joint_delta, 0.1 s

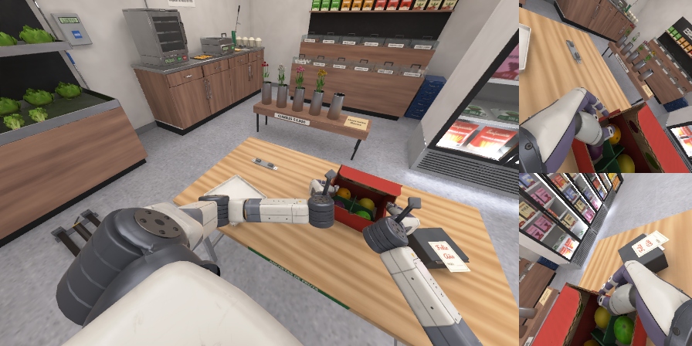R joints 42 13 -59 90 -19 -77 160, 688 -32 146, 83 45 -33, 38 -89 -25, 0, tips 15 37 124, 18 49 125, 7 45 63, -10 43 56, -22 42 51. L joints 35 30 -55 107 -16 -84 165, 639 166 146, 89 -31 -34, -22 -94 27, 10, tips 15 -30 124, 15 -65 126, 7 -43 69, -10 -41 59, -22 -40 54. Torso joints 673. Base. Head 43 42. Camera 111 56 631, 54 50 -67, 68 -73 0

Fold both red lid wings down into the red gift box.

R500500499497503504497500t504522491i502483492m500500501r500499500l501500500 L449517545545494516474497t500498501i500503499m500500502r500499504l501501504
